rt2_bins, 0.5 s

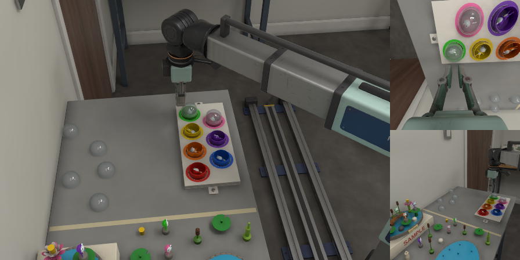R 103 -734 80, 2 -2 -100, 66 75 0, 14. Base. Camera 720 -101 861, -51 -48 -72, -68 73 0

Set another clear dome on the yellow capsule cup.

0 206 68 121 111 109 129 90 128 128 128
